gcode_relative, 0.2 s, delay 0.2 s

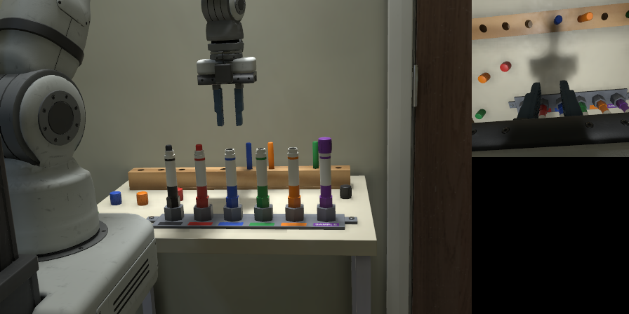R 528 -169 167, -1 0 -100, -1 -100 0, 27. Base. Camera -590 -374 353, 96 17 -23, 16 -99 -5

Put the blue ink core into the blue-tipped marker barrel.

G91 G1 X26.7 Y-7.0 Z-11.1
